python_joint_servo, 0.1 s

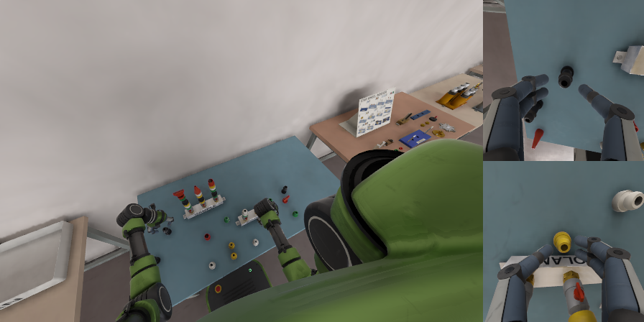R joints 6 -23 103 -32 -73 -99, 309 -285 846, -3 13 -99, -18 97 13, 33, tips 0 -25 145, 12 25 147, -12 25 147. L joints 8 6 84 32 -94 84, 500 239 897, 0 13 -99, 1 -99 -13, 46, tips 0 32 146, 12 -31 147, -12 -31 147. Torso joints 790. Base. Camera 100 -32 1788, 55 -26 -79, -43 -90 0
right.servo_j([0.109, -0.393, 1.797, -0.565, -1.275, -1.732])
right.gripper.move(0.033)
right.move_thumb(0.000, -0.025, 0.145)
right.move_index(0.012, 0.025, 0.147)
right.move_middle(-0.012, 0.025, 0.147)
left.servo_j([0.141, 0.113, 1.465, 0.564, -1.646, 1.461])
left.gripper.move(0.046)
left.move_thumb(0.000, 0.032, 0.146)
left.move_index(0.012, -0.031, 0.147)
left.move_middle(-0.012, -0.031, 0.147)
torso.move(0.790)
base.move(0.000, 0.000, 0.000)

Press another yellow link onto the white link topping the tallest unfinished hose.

right.servo_j([0.110, -0.386, 1.742, -0.578, -1.230, -1.700])
right.gripper.move(0.015)
right.move_thumb(0.000, -0.015, 0.144)
right.move_index(0.012, 0.015, 0.145)
right.move_middle(-0.012, 0.015, 0.146)
left.gripper.move(0.045)
